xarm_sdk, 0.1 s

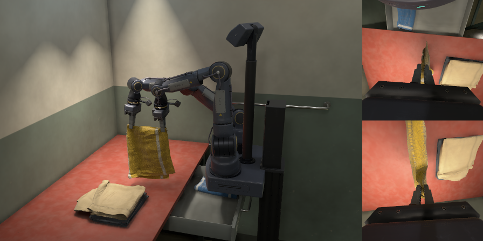R 568 123 1153, 12 8 -99, -1 100 8, 8. L 391 125 1154, 0 -16 -99, 0 99 -16, 7. Base. Camera -194 1737 1768, 27 -91 -32, -96 -28 -2
right.set_servo_cartesian([568.0, 122.6, 1153.2, 175.6, 7.0, 179.8])
right.set_gripper_position(62)
left.set_servo_cartesian([390.5, 125.2, 1153.9, -170.8, -0.2, -179.8])
left.set_gripper_position(57)
base.move(0.0, 0.0, 0.0)

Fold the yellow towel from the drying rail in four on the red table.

right.set_servo_cartesian([568.1, 130.2, 1151.7, 175.8, 7.6, 179.8])
right.set_gripper_position(38)
left.set_servo_cartesian([390.3, 132.6, 1151.6, -170.2, 0.1, -179.8])
left.set_gripper_position(53)
base.move(0.1, 0.0, 0.0)
